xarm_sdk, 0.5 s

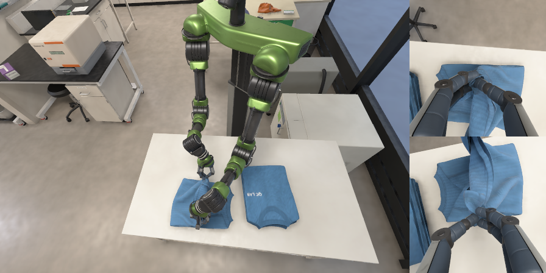R 454 196 976, 31 22 -93, 59 -81 0, 0, tips 0 -7 144, 12 4 146, -12 5 145. L 626 347 976, 15 13 -98, 65 -76 0, 0, tips 0 2 141, 12 -7 147, -12 -12 144. Base. Camera 667 536 1960, -33 -46 -83, -73 67 -8
right.set_servo_cartesian([454.2, 196.4, 976.1, 179.7, -22.2, 36.1])
right.set_gripper_position(0)
right.move_thumb(0.0, -6.9, 144.1)
right.move_index(11.5, 4.4, 146.2)
right.move_middle(-11.5, 5.4, 145.3)
left.set_servo_cartesian([626.5, 346.6, 975.8, 179.8, -11.5, 40.4])
left.set_gripper_position(0)
left.move_thumb(0.0, 1.5, 141.5)
left.move_index(11.5, -6.9, 146.6)
left.move_middle(-11.5, -12.2, 144.4)
base.move(0.0, 0.0, 0.0)

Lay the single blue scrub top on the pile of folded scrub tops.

right.set_servo_cartesian([422.4, 233.5, 927.4, 180.0, -16.5, 38.4])
right.set_gripper_position(2)
right.move_thumb(0.0, 20.6, 126.4)
right.move_index(11.5, -18.9, 132.7)
right.move_middle(-11.5, -15.4, 133.3)
left.set_servo_cartesian([593.9, 382.4, 926.8, 179.7, -7.3, 39.4])
left.set_gripper_position(3)
left.move_thumb(0.0, -20.0, 127.1)
left.move_index(11.5, 17.5, 132.7)
left.move_middle(-11.5, 6.5, 135.5)
base.move(0.0, 0.1, 0.0)
